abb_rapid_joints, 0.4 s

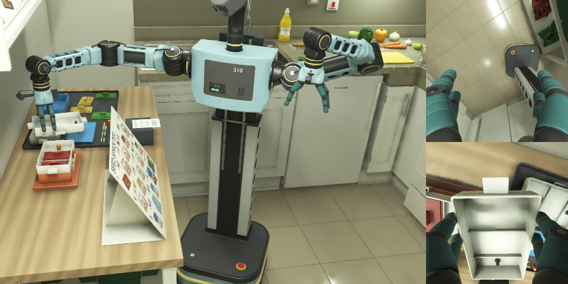R joints 65 91 -62 69 -91 93 -63, 365 -653 140, 0 0 -100, -76 -65 0, 107, tips 19 -62 131, 19 61 132, -19 61 132, -19 -62 132. L joints 34 110 8 132 -47 107 -51, 260 309 325, 0 0 -100, -8 -100 0, 112, tips 19 66 131, 19 -66 131, -19 -66 131, -19 66 131. Torso joints 703. Base. Camera 1667 347 927, -84 -22 -49, -27 96 4
T_ROB_R: MoveAbsJ [65.5,91.0,-62.2,68.7,-91.0,93.1,-62.9], vmax, fine, tool0;
T_ROB_R: g_MoveTo 107.3;
T_ROB_R: Set_thumb [18.6,-62.3,131.5];
T_ROB_R: Set_index [18.6,61.2,131.7];
T_ROB_R: Set_middle [-18.6,61.4,132.0];
T_ROB_R: Set_ring [-18.6,-61.7,131.8];
T_ROB_L: MoveAbsJ [33.6,110.1,7.6,132.1,-47.2,107.0,-50.7], vmax, fine, tool0;
T_ROB_L: g_MoveTo 111.7;
T_ROB_L: Set_thumb [18.6,66.1,131.0];
T_ROB_L: Set_index [18.6,-66.1,131.0];
T_ROB_L: Set_middle [-18.6,-66.1,131.0];
T_ROB_L: Set_ring [-18.6,66.1,131.0];
Set_torso [703.3];
Set_base [0.0,0.0,0.0];

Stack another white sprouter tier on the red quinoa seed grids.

T_ROB_R: MoveAbsJ [69.7,81.4,-60.5,70.8,-96.1,97.9,5.6], vmax, fine, tool0;
T_ROB_R: g_MoveTo 92.5;
T_ROB_R: Set_thumb [18.7,-53.0,133.9];
T_ROB_R: Set_index [18.6,45.4,134.9];
T_ROB_R: Set_middle [-18.6,46.1,135.4];
T_ROB_R: Set_ring [-18.6,-46.0,135.2];
T_ROB_L: MoveAbsJ [34.3,109.6,6.7,132.5,-47.6,107.1,-50.5], vmax, fine, tool0;
Set_torso [705.7];
Set_base [0.1,0.0,0.0];
